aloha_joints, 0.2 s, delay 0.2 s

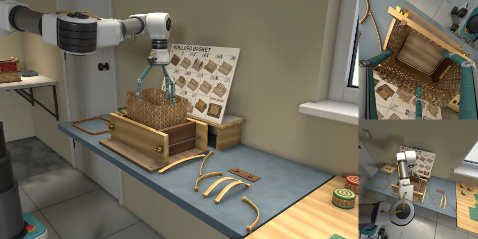R joints 39 75 -36 106 81 -95 -59, 482 -511 201, 1 3 -100, 11 99 3, 148, tips 0 -83 200, 68 41 200, -68 41 201. Torso joints 450. Base. Camera -347 -1384 483, 70 65 -28, 68 -73 0
[0.675, 1.316, -0.634, 1.852, 1.408, -1.654, -1.032, 0.85, 0.000, -0.083, 0.200, 0.068, 0.041, 0.200, -0.068, 0.041, 0.201, 0.450, 0.000, 0.000, 0.000]

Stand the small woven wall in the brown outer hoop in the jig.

[0.671, 1.299, -0.654, 1.867, 1.362, -1.664, -1.010, 1.00, 0.000, -0.082, 0.199, 0.097, 0.046, 0.191, -0.096, 0.046, 0.192, 0.450, 0.000, 0.000, 0.000]
